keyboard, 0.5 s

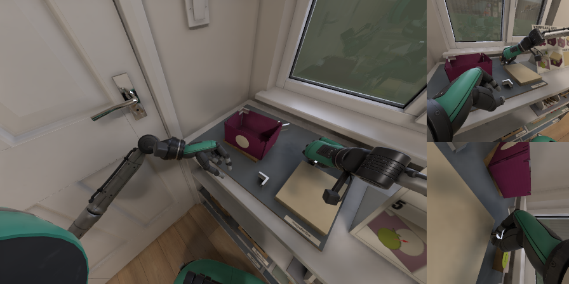R 328 422 295, 46 83 31, -57 0 82, 0, tips 15 35 125, 16 54 126, 7 43 74, -10 40 66, -21 39 59. L 11 365 233, 58 71 -40, -75 26 -61, 5, tips 15 -32 125, 15 -61 125, 6 -44 74, -10 -40 66, -22 -39 60. Base. Camera 457, -4 72 69, 100 6 0

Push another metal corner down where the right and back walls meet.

R> r4 thumb 1 13 -5 index 2 -11 -5 middle 0 0 -4 ring 0 0 -5 little 1 1 -4
